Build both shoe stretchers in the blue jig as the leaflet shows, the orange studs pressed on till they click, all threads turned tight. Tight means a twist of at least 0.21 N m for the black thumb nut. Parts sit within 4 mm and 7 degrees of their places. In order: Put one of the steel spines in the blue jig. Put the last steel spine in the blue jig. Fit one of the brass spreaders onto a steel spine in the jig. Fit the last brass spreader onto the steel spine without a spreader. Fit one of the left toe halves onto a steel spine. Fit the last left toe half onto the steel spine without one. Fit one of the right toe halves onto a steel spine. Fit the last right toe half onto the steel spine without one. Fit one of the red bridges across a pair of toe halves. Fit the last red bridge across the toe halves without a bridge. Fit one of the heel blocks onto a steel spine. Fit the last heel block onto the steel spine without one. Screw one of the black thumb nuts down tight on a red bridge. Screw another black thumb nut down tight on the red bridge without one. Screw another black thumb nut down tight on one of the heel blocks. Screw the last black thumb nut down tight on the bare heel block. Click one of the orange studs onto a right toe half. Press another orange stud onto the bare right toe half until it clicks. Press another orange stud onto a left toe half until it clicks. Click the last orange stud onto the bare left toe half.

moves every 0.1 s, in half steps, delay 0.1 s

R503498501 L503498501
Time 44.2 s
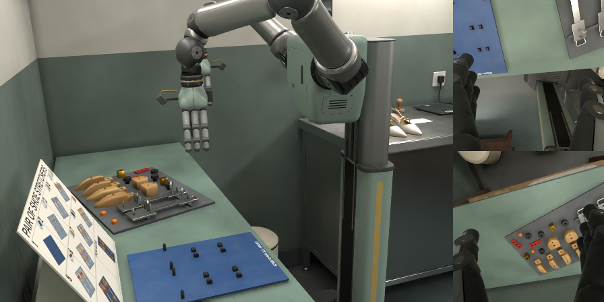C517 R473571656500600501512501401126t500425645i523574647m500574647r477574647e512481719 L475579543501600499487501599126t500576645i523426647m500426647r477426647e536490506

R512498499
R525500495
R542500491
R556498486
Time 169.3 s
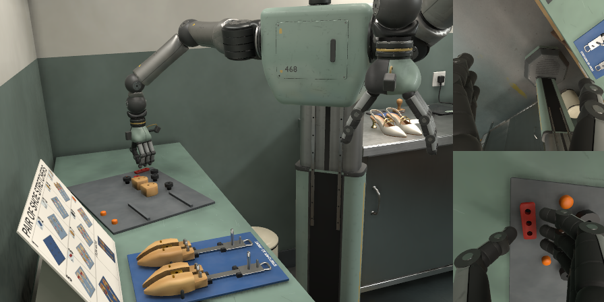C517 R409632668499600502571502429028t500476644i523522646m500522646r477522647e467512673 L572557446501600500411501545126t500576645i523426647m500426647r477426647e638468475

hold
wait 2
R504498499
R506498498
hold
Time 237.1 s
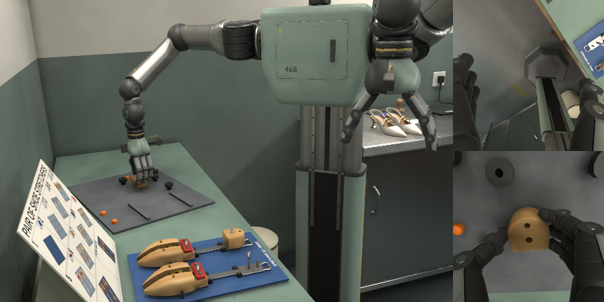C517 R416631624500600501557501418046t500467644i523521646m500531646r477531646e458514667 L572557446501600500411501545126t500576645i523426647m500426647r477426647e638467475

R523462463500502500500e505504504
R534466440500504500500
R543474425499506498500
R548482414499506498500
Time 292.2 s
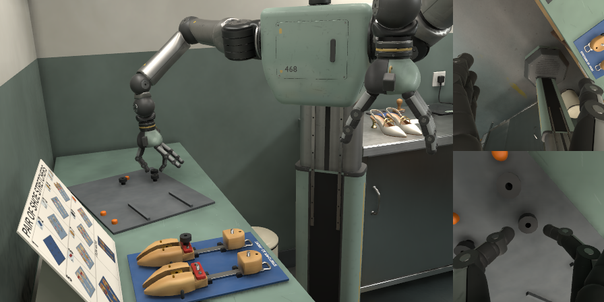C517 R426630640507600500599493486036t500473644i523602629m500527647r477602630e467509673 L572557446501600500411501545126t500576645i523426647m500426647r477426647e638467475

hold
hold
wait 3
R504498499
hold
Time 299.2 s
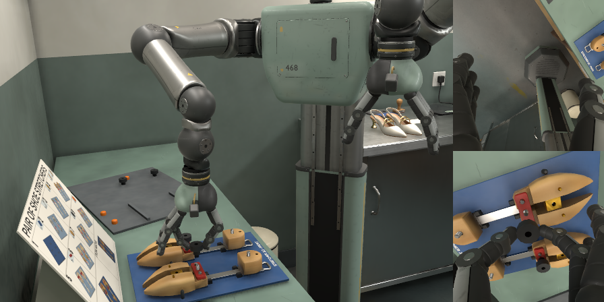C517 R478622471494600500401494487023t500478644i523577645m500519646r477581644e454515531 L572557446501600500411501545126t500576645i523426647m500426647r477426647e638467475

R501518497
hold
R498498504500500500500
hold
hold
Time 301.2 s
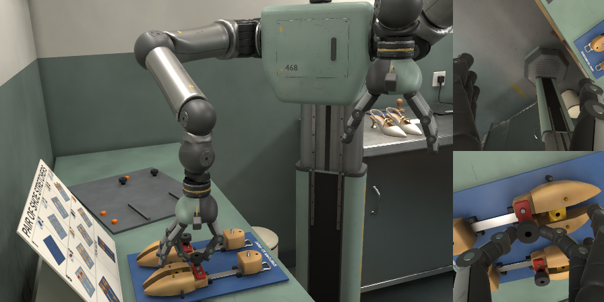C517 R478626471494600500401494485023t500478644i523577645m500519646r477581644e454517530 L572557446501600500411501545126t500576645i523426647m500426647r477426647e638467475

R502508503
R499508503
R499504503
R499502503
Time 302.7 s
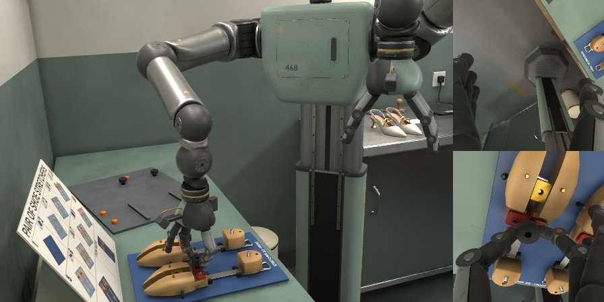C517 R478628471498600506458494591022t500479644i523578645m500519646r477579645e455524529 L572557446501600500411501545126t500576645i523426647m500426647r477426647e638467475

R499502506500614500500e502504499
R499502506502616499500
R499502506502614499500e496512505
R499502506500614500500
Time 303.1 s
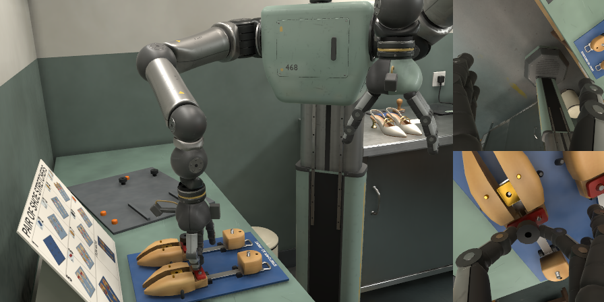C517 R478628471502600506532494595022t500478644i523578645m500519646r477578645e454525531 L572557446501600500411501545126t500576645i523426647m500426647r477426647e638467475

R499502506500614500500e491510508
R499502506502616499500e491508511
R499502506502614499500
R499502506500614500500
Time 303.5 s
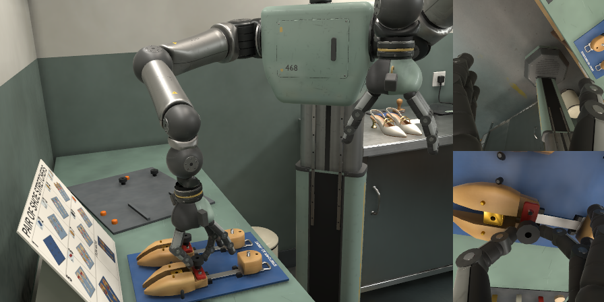C517 R478628471505600503592494539022t500478644i523578645m500519646r477578645e451528534 L572557446501600500411501545126t500576645i523426647m500426647r477426647e638467475

R499504506499614498500
R501504504499614498500
R499502506502614499500e496524512
R501502504502614499500
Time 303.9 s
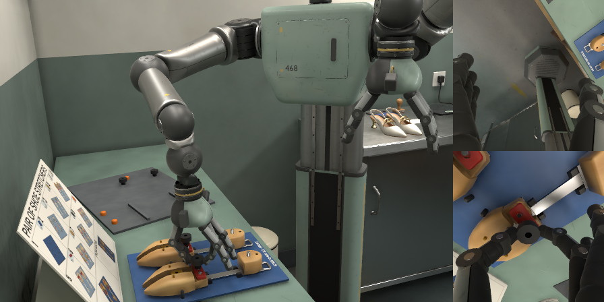C517 R478628471505600497590494456022t500479644i523578645m500519646r477578645e448534538 L572557446501600500411501545126t500576645i523426647m500426647r477426647e638467475

R501504504500614500500
R501502504500614500500e499508503
R501502504499614498500e501492494
R501504504499614498500e504492492
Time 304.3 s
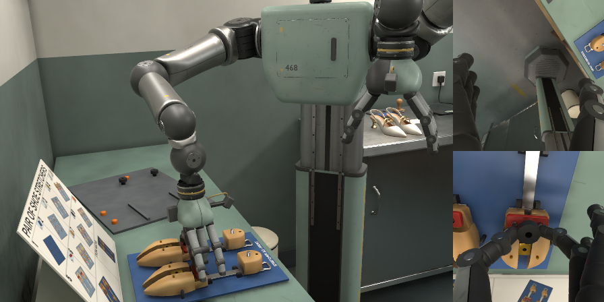C517 R478628471501600494527494404022t500479644i523578645m500519646r477578645e448535539 L572557446501600500411501545126t500576645i523426647m500426647r477426647e638467475

R501502504499616498500e508494490
R501502504502614499500e511490485
R499504503502606499500t500515495m500477491e515494483
R498504504500566500500t500505499m500492498
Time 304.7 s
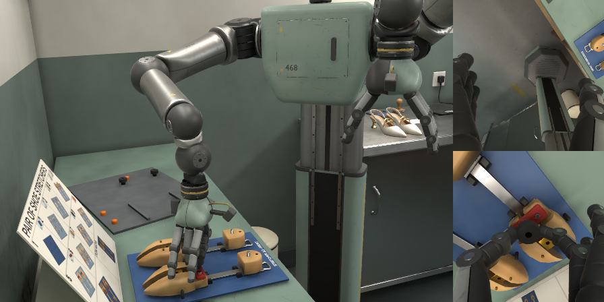C517 R478628471497600495447494415022t500479644i523578645m500519646r477578645e449533537 L572557446501600500411501545126t500576645i523426647m500426647r477426647e638467475

R499502506500516500500t500499500m500500501
R499502506500454500500m500501500
R498500504500406500500t500499500
R499498503500386500500t500499500m500500499
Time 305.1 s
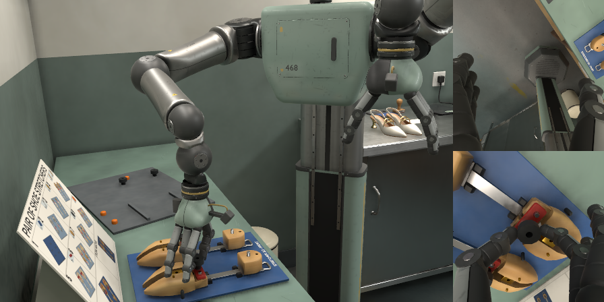C517 R478629472498600495470494405027t500477644i523578645m500522647r477578645e448532538 L572557446501600500411501545126t500576645i523426647m500426647r477426647e638467475

R501494502498382501500t500497500m500501499e498472494
R501494502498384501500t500495500m500503499
R499494503500384500500
R499496503500384500500t500498500i500508496m500503500r500508496e508470487
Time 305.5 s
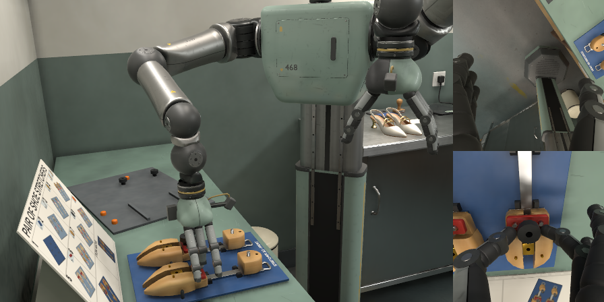C517 R478628472503600495555494417032t500474644i523578645m500524646r477578645e448526537 L572557446501600500411501545126t500576645i523426647m500426647r477426647e638467475

R498498501498384501500i500514492r500514492
R500498500498384501500t500499501i500517489r500519488
R501498502500384500500i500516489r500516489
R499496503500384500500i500511492r500512491e526466475
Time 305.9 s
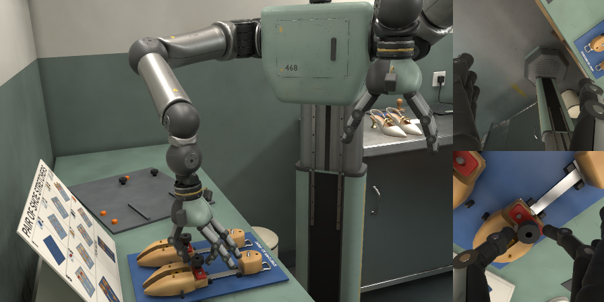C517 R478628472506600499599494489036t500472645i523593636m500526646r477595635e450520534 L572557446501600500411501545126t500576645i523426647m500426647r477426647e638467475

R501498504499384503500i500508494
R501498502499384503500i500505496r500504497
R501498502500384500500r500502498
R501498502500382500500
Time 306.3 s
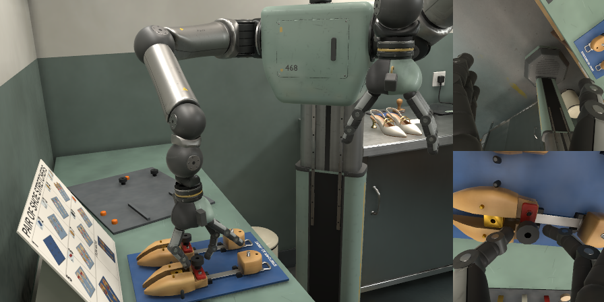C517 R478628472505600504572494569036t500472645i523602630m500526646r477603629e456513528 L572557446501600500411501545126t500576645i523426647m500426647r477426647e638467475

R499498503498384501500e521496485
R499498503498382501500r500503497e510514493
R498500504500384500500r500504496e505516494
R498500504501384502500r500504496e507514493
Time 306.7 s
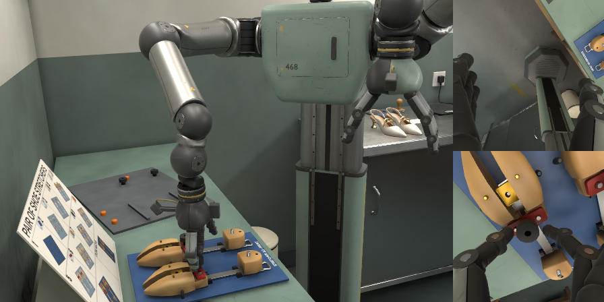C517 R478628472500600506492494600036t500472645i523602630m500526646r477600632e459513527 L572557446501600500411501545126t500576645i523426647m500426647r477426647e638466475

R502498503498384501500r500504496e503506498
R502498503498384501500e505494497
R499498503500384500500r500504496e505494497
R499498503500382500500e502492499
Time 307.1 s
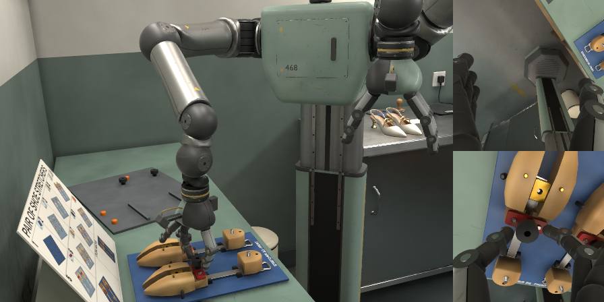C517 R478628472495600503413494548036t500472645i523602630m500526646r477600632e459512526 L572557446501600500411501545126t500576645i523426647m500426647r477426647e639467475

R499498503498384501500t500502500m500499501r500503497e495494503
R499500503498384501500t500506500m500496501
R499500503500390500500
R502498503500430500500t500506500m500495500
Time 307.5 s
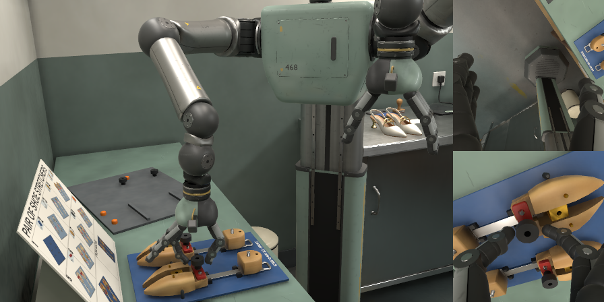C517 R478628471494600499403494476030t500475645i523602630m500523647r477599632e459508527 L572557446501600500411501545126t500576645i523426647m500426647r477426647e638467475

R501496504500474500500t500506500m500494500
R499498503500494500500t500500499m500494500
Rt500505498m500492497r500503497
Rt500513495i500495504m500481492r500501500
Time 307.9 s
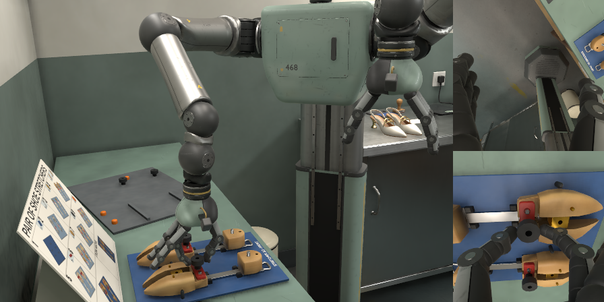C517 R478628472495600498407494464026t500477645i523602630m500520647r477599632e459507527 L572557446501600500411501545126t500576645i523426647m500426647r477426647e638467475

R499498503t500521492i500494505m500471486r500497502
R499498503500508500500t500522491i500494505m500470485r500495504
R499496503500550500500t500522491i500494505m500470485r500494505
R499496503500594500500i500494505r500493505
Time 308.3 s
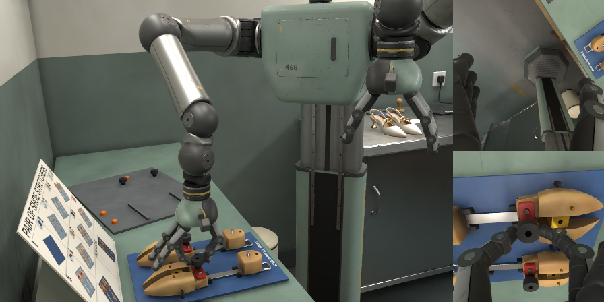C517 R478628472494600499402494479023t500479645i523596635m500519646r477595635e459509527 L572557446501600500411501545126t500576645i523426647m500426647r477426647e638467475

R499498503500614500500i500493505r500493505
R499498503500616500500i500493504
R499498503500618500500i500495503r500495503
R499498503500618500500i500494503
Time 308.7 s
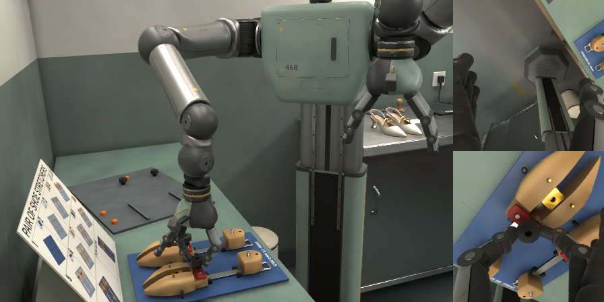C517 R478628472495600504421494561022t500479645i523588640m500519646r477589640e457516528 L572557446501600500411501545126t500576645i523426647m500426647r477426647e639467475

R498498504500618500500i500493504
R498498504500618500500r500497501
R498498504500618500500i500494503r500497501
R499498506500618500500r500497502e495518506
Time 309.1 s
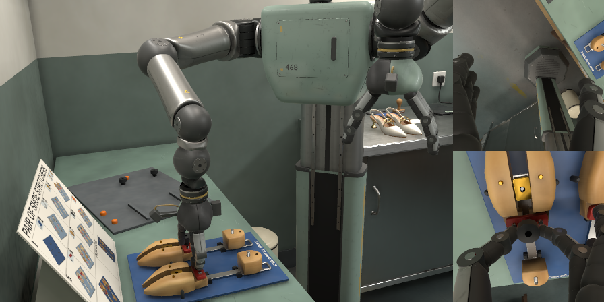C517 R478628471500600506497494600022t500479645i523581644m500519646r477584642e455524530 L572557446501600500411501545126t500576645i523426647m500426647r477426647e639467475

R499498506500618500500r500495502
R499498506500616500500i500498501e491518508
R499498506499618498500r500498501
R499498506499616498500r500498501
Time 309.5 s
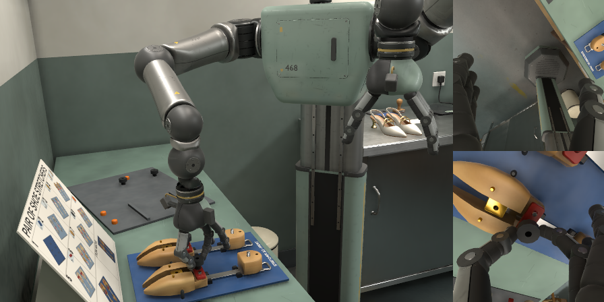C517 R478628471504600504575494566022t500479645i523579645m500519646r477579644e452528533 L572557446501600500411500545126t500576645i523426647m500426647r477426647e639467475

R500498507502618499500
R502498506502618499500
R501498504500618500500
R502498506499616498500e491522516
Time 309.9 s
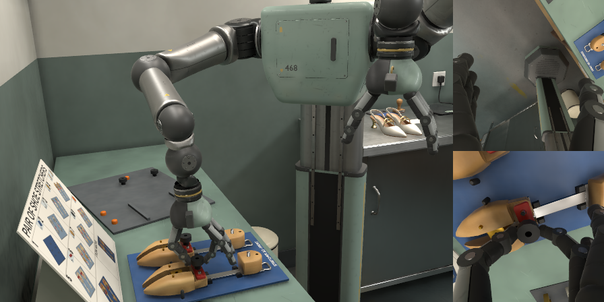C517 R478628471506600499598494482022t500479645i523578645m500519646r477578645e449534537 L572557446501600500411501545126t500576645i523426647m500426647r477426647e639467475

R502498506499616498500
R502498506500616500500
R503498505500614500500
R502498503499612498500e502504499
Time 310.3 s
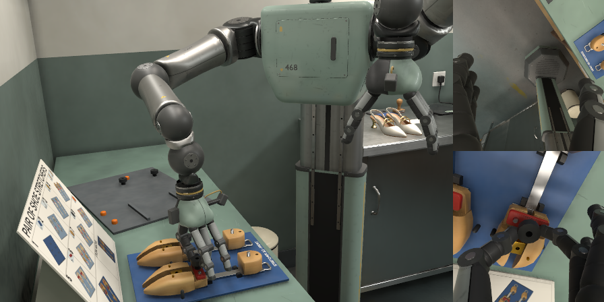C517 R478628471503600495550494413022t500479644i523578645m500520646r477578645e448539540 L572557446501600500411501545126t500576645i523426647m500426647r477426647e639467475

R502498503499610498500e503492493
R502498503500612500500e507488488
R502498503500612500500e510486483
R502498503500610500500t500518493m500471487
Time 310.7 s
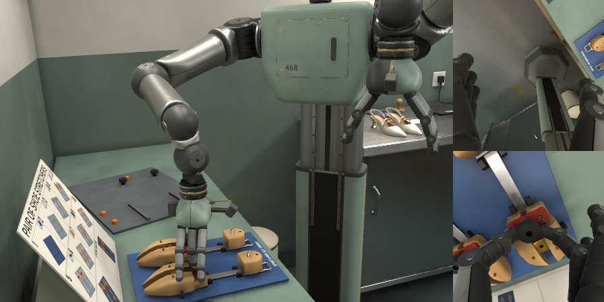C517 R478628472498600495469494405022t500480644i523578645m500520646r477578645e449537539 L572557446501600500411501545126t500576645i523426647m500426647r477426647e638467475

R502498503499578498500t500508497m500486495e509502492
Rt500499500m500500501
R499498503500470500500m500501500e498476494
R499498503500416500500t500499500
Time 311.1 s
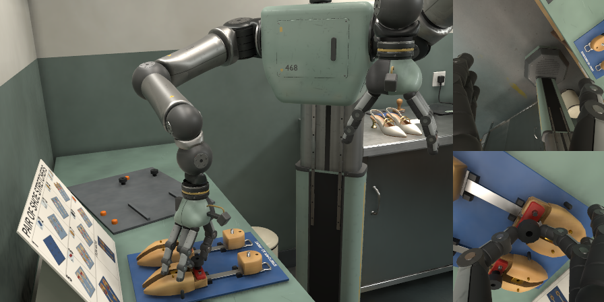C517 R478628472497600495447494415026t500478645i523578645m500522647r477578645e449535538 L572557446501600500411501545126t500576645i523426647m500426647r477426647e638467475

R499498503498390501500t500499500m500500499
R499498503498384501500t500498500m500501500e494476499
R501496502500382500500t500495500i500504498m500504499r500504498
R501496502500384500500i500514492r500514492
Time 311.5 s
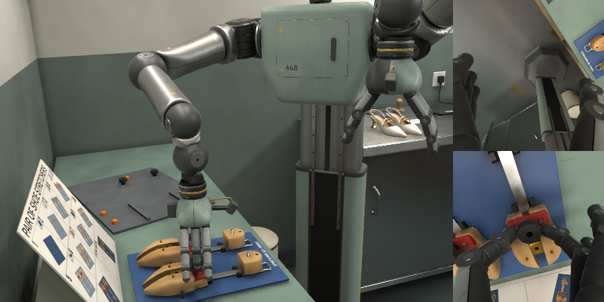C517 R478628472502600494528494404030t500476645i523578645m500524647r477578645e447529538 L572557446501600500411501545126t500576645i523426647m500426647r477426647e638467475

R498498501500382500500i500517490r500519489e509472484
R498498501498382501500i500516489r500518488
R501496502498386501500i500513491r500512491
R502498503500386500500t500499500i500509493
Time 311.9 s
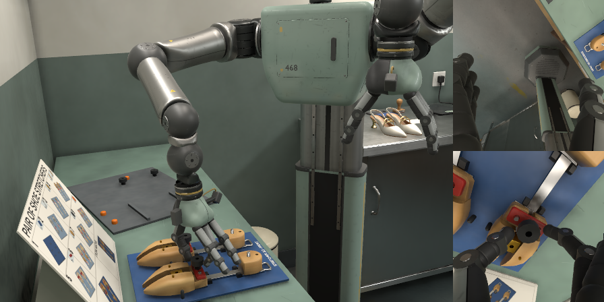C517 R478628472506600497592494461036t500473645i523596634m500527646r477597634e449524535 L572557446501600500411501545126t500576645i523426647m500426647r477426647e638467475

R499498503500388500500r500503498
R498498501499384503500
R500498500498384501500i500501499r500504496
R501498502500384500500r500504496
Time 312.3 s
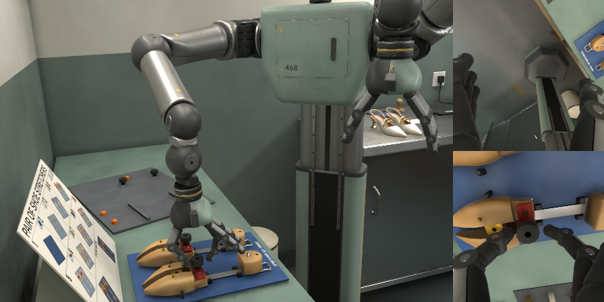C517 R478628472506600503590494544037t500472645i523602630m500527646r477599632e453518531 L572557446501600500411501545126t500576645i523426647m500426647r477426647e638467475

R499498503500382500500
R501498502498382501500e535466473
R499498503498384501500e528480481
R501498504499384503500e512504489
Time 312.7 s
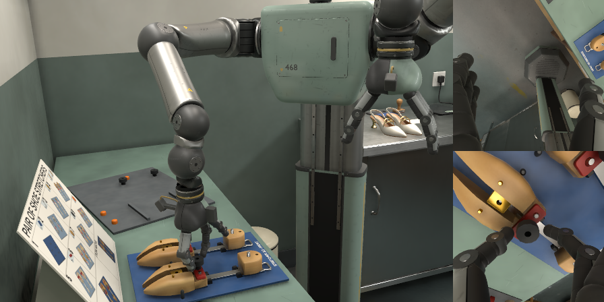C517 R478628471502600506523494597037t500472645i523602629m500527646r477602629e459512527 L572557446501600500411501545126t500576645i523426647m500426647r477426647e638467475

R501500504501382502500e507516493
R499498503500382500500e504508495
R499498503500384500500e504498495
R499498503498384501500e502498499
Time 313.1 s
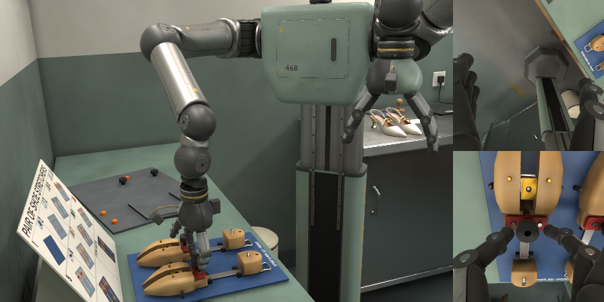C517 R478628472496600505440494580037t500472645i523602629m500527646r477602629e459513526 L572557446501600500411501545126t500576645i523426647m500426647r477426647e638467475

R501498502498382501500
R501498504500382500500m500501500e497494502
R501498504500384500500t500503500m500497500
R499500503500384500500t500505500m500496500
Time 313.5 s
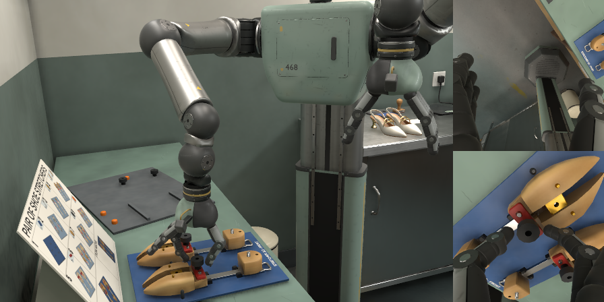C517 R478628472494600501400494504037t500472645i523602629m500527646r477602629e459511527 L572557446501600500411501545126t500576645i523426647m500426647r477426647e639467475

R498496501498412501500
R501498504500460500500t500505500m500496500
R501498502500490500500t500505500m500496500
Rt500505500
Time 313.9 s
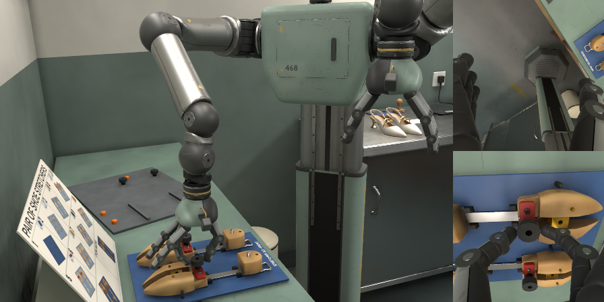C517 R478628472494600498407494464028t500477645i523602629m500522646r477602629e459507526 L572557446501600500411501545126t500576645i523426647m500426647r477426647e638467475

Rt500501500m500499500
Rt500508497i500497502m500488496r500497503
Rt500516493i500494505m500476490r500495504
R499500503500532500500t500521491i500494505m500470486r500494505
R499498503500578500500i500494505r500494505
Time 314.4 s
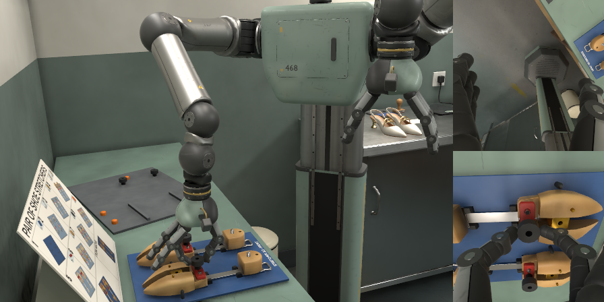C517 R478628472494600499404494474023t500479644i523598633m500520646r477598632e459508526 L572557446501600500411501545126t500576645i523426647m500426647r477426647e638467475

R499498503500608500500t500520492i500494505m500471487r500494505
R499498503500616500500i500493505r500493505
R498498504499616498500i500493504r500493505
R498498504499616498500i500493504r500493504
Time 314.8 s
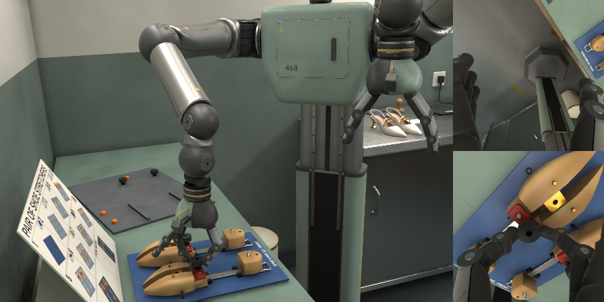C517 R478628471495600503416494554023t500479644i523590639m500520645r477591638e457516527 L572557446501600500411501545126t500576645i523426647m500426647r477426647e638467475

R498498504500616500500i500493504r500493504
R499498506500618500500i500493504r500493504
R499498506500618500500i500493504r500493504
R499498506502618499500i500494503r500493503
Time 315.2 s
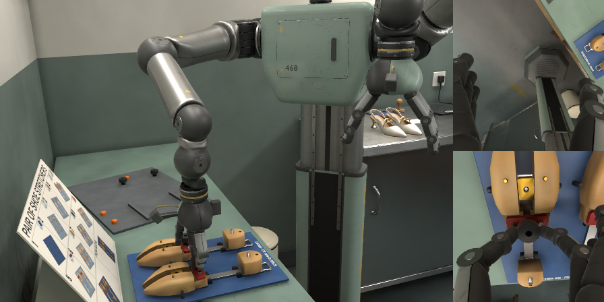C517 R478628471499600506488494599023t500479644i523582643m500520645r477584642e455523529 L572557445501600500411501545126t500576645i523426647m500426647r477426647e639467475

R499498506502618499500e496516508
R499498506500616500500
R501498504500616500500e491518511
R502500506499618498500
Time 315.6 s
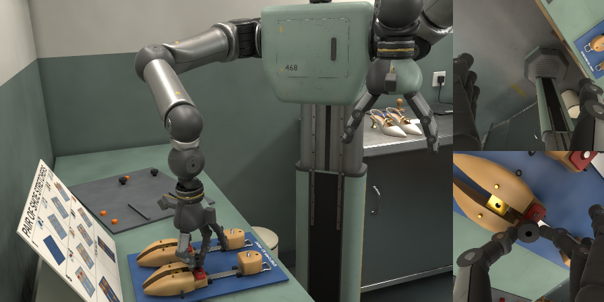C517 R478628471504600505569494572023t500479644i523579645m500520645r477578644e453527532 L572557446501600500411501545126t500576645i523426647m500426647r477426647e639467475

R502500506499618498500
R502498506500616500500
R502500506502618499500
R501500504499616498500e492522513
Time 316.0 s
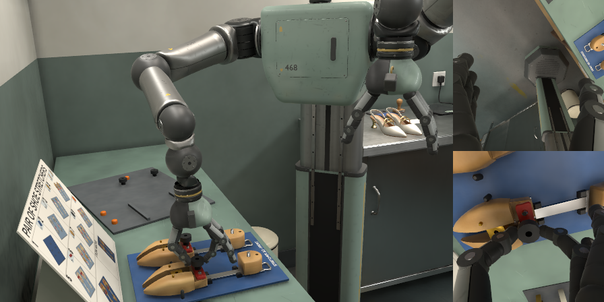C517 R478628471506600500599494491023t500479644i523579645m500520645r477578644e449533537 L572557446501600500411501545126t500576645i523426647m500426647r477426647e639467475

R502498503499616498500
R502498503499618498500
R502500503500616500500
R502498503500612500500e504514502
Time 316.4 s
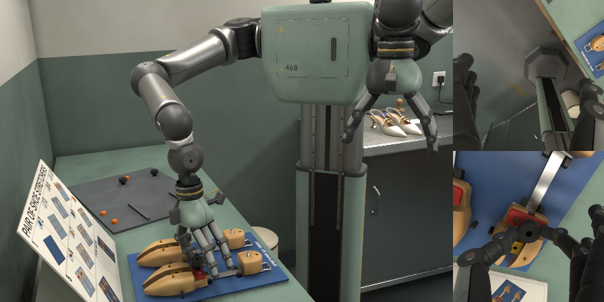C517 R478628471503600495558494419023t500479644i523579645m500520646r477578644e448538540 L572557446501600500411501545126t500576645i523426647m500426647r477426647e638467475

R502498503499614498500e502502499
R502500503499614498500e504494492
R501498502500610500500e508488487
R501498502500610500500e511490485
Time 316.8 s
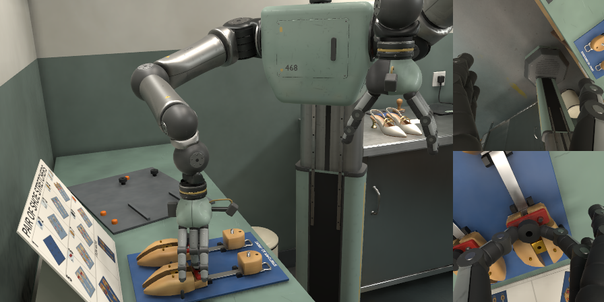C517 R478628472498600494478494403023t500479644i523579645m500520646r477578644e449537539 L572557446501600500411501545126t500576645i523426647m500426647r477426647e638467475

R499500503499596498500t500513495i500499500m500482493
R499498503499552498500t500502499i500499500m500497499e508496490
R499498503500494500500t500499500i500501500m500501500e502478492
R499498503500436500500i500501500e497470492
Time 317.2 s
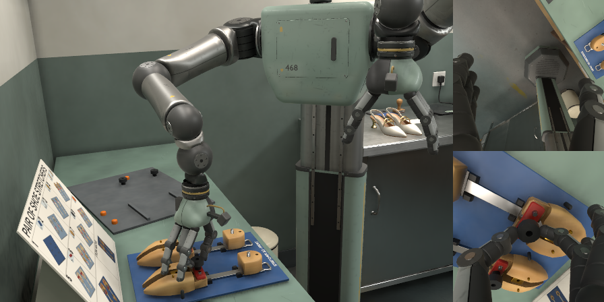C517 R478628472497600495443494418026t500478644i523578645m500522646r477578644e449535538 L572557446501600500411501545126t500576645i523426647m500426647r477426647e638467475

R499498503500398500500t500499500
R499498503498384501500t500499500m500501500
R499498503498384501500t500496500i500501499m500503500r500502499
R499498503500384500500t500496500m500504500e502472492
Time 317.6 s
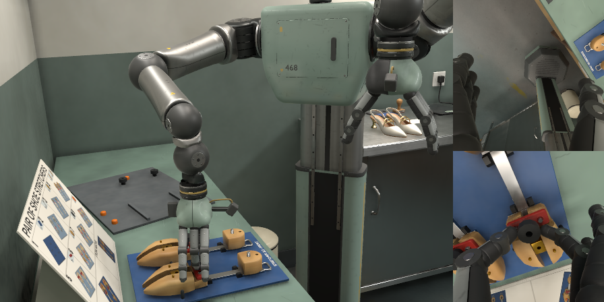C517 R478629472501600494520494402029t500476645i523579645m500523646r477579644e448530538 L572557446501600500411501545126t500576645i523426647m500426647r477426647e638467475

R498496501500382500500m500502500
R500496500500384500500i500509495r500509496
R501498502500384500500i500513492r500515491
R501498502498386501500t500499500i500514492m500501500
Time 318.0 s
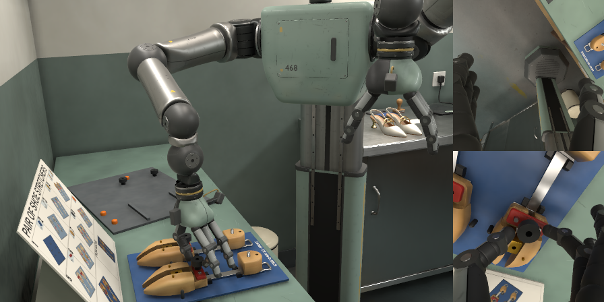C517 R478628472506600497588494453034t500473645i523586641m500525646r477586641e449524535 L572557446501600500411501545126t500576645i523426647m500426647r477426647e638467475

R499498503498388501500i500512492r500513491
R499498503500386500500t500499500i500509493
R501498502500384500500i500508494r500506496
R501498502499382503500i500506495r500505496e532468469
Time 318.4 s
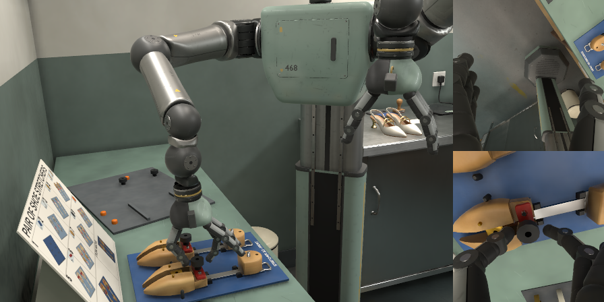C517 R478628472506600502593493536036t500472645i523599632m500526646r477599632e453519531 L572557446501600500411501545126t500576645i523426647m500426647r477426647e638467475

R501498502499384503500
R501496502500384500500
R499498503500384500500e521486481
R498498504498382501500i500502498e518504490
